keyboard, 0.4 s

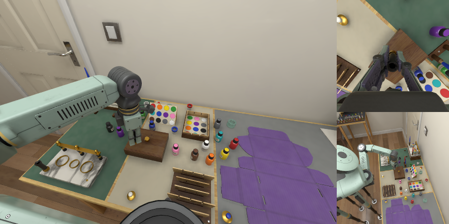R -134 432 317, -6 100 -3, -46 -1 89, 16. Base. Camera 547, 0 68 73, 100 0 0

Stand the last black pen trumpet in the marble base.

> a44 f2 s33 q17 x6
